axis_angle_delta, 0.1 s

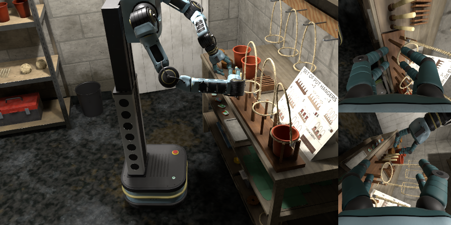R 475 -178 1012, -3 92 -38, 18 38 91, 100, tips 19 -58 131, 19 58 131, -19 58 131, -19 -58 131. L 460 18 961, 49 8 -87, 86 11 49, 24, tips 19 20 131, 19 -20 131, -19 -20 131, -19 20 131. Base. Camera 314 -1702 1931, -9 80 -59, 100 6 -7

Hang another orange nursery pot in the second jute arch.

right position: 0.0 -0.1 0.0; gripper: 10.0; thumb: 0.0 0.0 0.0; index: 0.0 0.0 0.0; middle: 0.0 -0.1 0.0; ring: 0.0 0.1 0.0
left position: -0.3 1.1 0.0; rotation: 0.12 0.12 0.98 0.5; gripper: 2.8; thumb: 0.0 0.3 0.0; index: 0.0 -0.3 0.0; middle: 0.0 -0.3 0.0; ring: 0.0 0.3 0.0
base: 0.0 0.0 0.0
